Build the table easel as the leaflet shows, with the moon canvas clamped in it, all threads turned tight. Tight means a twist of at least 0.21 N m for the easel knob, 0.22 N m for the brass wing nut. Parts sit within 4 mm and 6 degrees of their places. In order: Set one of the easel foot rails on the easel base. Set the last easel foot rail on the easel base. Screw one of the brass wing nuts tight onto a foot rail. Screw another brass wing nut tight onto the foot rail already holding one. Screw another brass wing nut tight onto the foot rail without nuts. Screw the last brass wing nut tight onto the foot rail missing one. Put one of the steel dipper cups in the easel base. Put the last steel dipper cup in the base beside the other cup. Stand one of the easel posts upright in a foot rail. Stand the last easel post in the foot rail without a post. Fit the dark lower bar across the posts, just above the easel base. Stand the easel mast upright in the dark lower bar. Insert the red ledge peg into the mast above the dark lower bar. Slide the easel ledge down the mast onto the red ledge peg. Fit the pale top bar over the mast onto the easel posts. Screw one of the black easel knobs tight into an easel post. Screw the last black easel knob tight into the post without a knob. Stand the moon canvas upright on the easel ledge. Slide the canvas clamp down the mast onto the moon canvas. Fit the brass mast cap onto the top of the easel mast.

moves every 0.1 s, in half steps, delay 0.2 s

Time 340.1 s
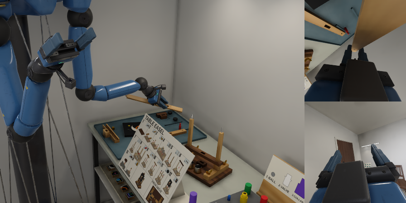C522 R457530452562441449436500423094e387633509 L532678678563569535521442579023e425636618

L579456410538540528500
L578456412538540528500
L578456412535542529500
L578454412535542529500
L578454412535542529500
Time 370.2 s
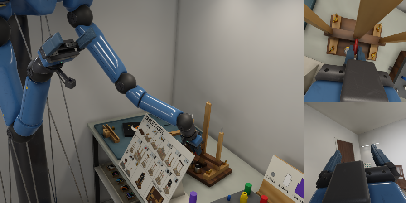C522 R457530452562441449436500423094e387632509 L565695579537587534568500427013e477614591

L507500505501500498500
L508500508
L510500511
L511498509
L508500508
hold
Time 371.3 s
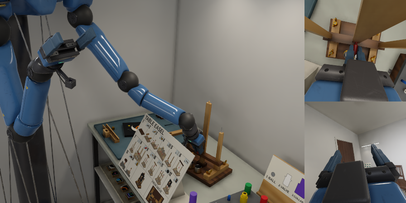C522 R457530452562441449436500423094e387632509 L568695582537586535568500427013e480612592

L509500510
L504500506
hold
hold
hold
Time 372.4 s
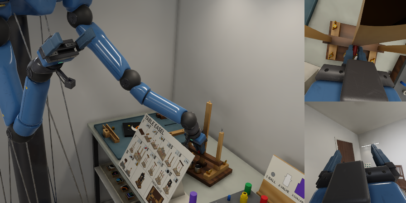C522 R457530452562441449436500423094e387632509 L570695584537587534568500427025e482610592

L498498499
hold
L498496499
L495490496
L490480493
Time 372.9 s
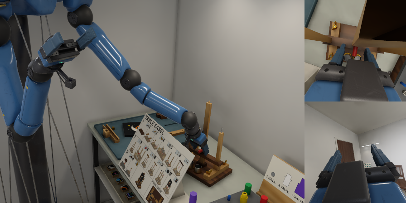C522 R457530452562441449437500423094e387632509 L570695584536587534568500427060e482610592

L482468492498496499500
L472458494496492500500
L455464517488478501500
L439476543481460503500
L419486569477442507500
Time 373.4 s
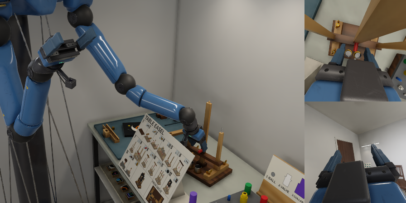C522 R457530452562441449436500423094e387632509 L566688582536587533570499428060e475617594

L406488585474430510500
L400488593475424511500
L398486593480420511500
L396484592486418511500
L399484591489418510500
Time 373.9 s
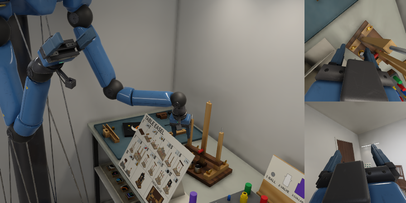C522 R457530452562441449437500423094e387632509 L544683601513595527597493476060e459628607

L401484592491420505500
L402484592496420500500
L404486593501418494500
L404490593504420491500
L403504586508426497500
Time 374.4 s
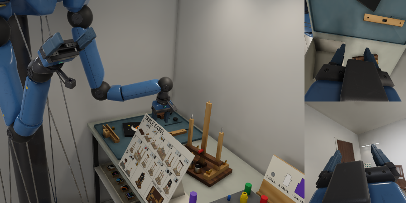C522 R457530452562441449437500423094e387632509 L517678625492598516587499550060e443634617

L400522578509432504500
L398544567511440516500
L395562559508448526500
L393570555508452532500
L394570552508454536500
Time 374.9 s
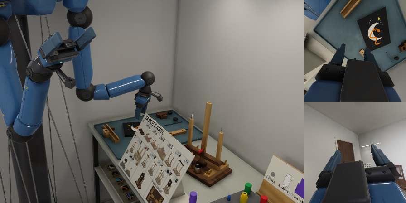C522 R457530452562441449437500423094e387632509 L490682647481597514537494593060e425636618

L400566548507460538500
L409558543505466537500
L432542529503474532500
L458524516500484524500
L481512509501494513500
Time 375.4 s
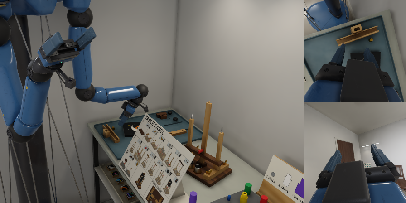C522 R457530452563441449437500423094e387632509 L462700660447585504500495600060e425636618

hold
L499500502
hold
hold
hold
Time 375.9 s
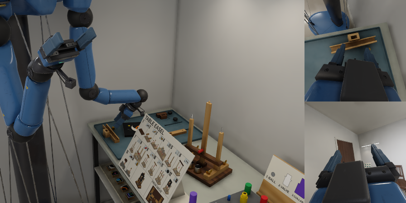C522 R457530452562441449437500423094e387632509 L457703663437578500493494600060e429636621

B502499503
B509494510
B518489520
B526484529
B530482534
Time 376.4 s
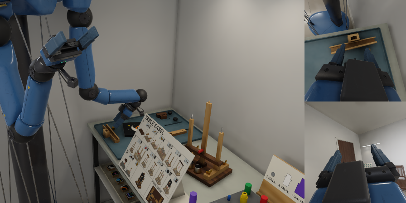C522 R460530453563441450438500421094e389632508 L456704663438578499491494599060e429636620

B531481534
B527484530
B520488524
B511494514
hold
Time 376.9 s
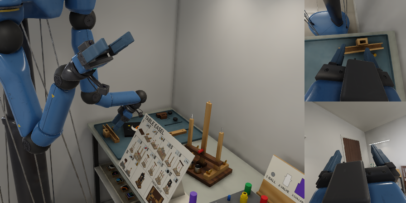C522 R486531444569441458448500415094e407632494 L456703654438578492479493598060e433636610

hold
hold
hold
hold
hold
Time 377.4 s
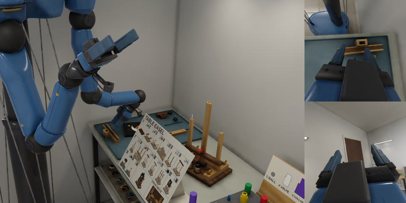C522 R487530448570441459449500414094e410632492 L454704655438578491478494597060e434636608

hold
hold
hold
hold
L488500504502494497500
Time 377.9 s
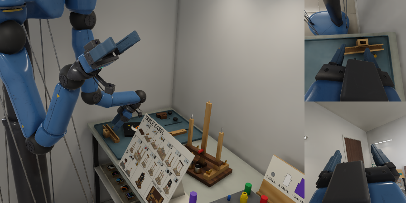C522 R488530446570441459449500414094e410632492 L455703654438578491478494597060e434636608

L475500510503484495500
L458500518499474497500
L444502524496468502500
L451506521494472506500
L467512514493482507500
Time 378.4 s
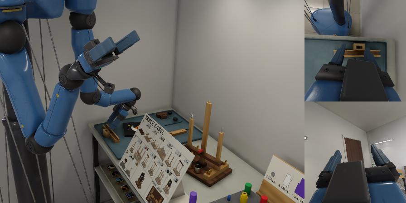C522 R488530446570441459449500414094e410632492 L448704657442579482464494593060e432636608

L484514506489492510500
L496512500486498510500
L499506497491500506500
hold
hold
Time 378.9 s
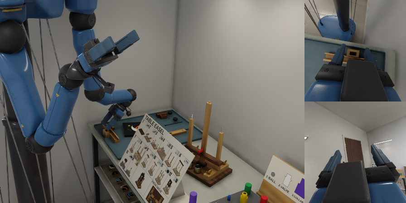C522 R488530447570441459449500414094e410632492 L441707660439572468453500588060e436635616

hold
hold
hold
L501508498
L499520497
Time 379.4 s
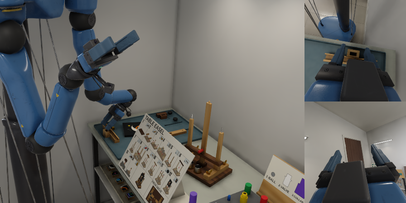C522 R488530446570441459449500414094e410632492 L441707660439572468453500588060e437635616

L497534498
L495542497
L496536495
L498522496500500500500
L498510499
